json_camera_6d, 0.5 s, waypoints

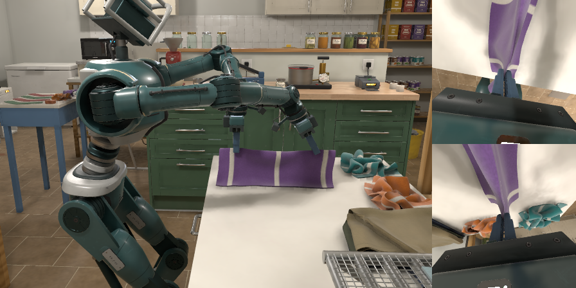R 337 21 1331, 49 84 21, 5 -27 96, 4. L 69 16 1346, -1 96 28, -6 28 -96, 4. Base. Camera 1312, 0 -96 -28
{"right": {"position": [0.337, 0.021, 1.331], "rotation": [-0.868, 0.465, 0.173, 0.046, -0.271, 0.961], "gripper": 0.004}, "left": {"position": [0.069, 0.016, 1.346], "rotation": [0.998, 0.021, -0.052, -0.056, 0.277, -0.959], "gripper": 0.004}, "base": [0.000, 0.000, 0.000]}

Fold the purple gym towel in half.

{"right": {"position": [0.339, -0.017, 1.351], "rotation": [-0.847, 0.498, 0.183, 0.047, -0.273, 0.961], "gripper": 0.001}, "left": {"position": [0.071, -0.020, 1.366], "rotation": [0.998, 0.023, -0.051, -0.055, 0.280, -0.958], "gripper": 0.002}, "base": [0.000, 0.000, 0.000]}
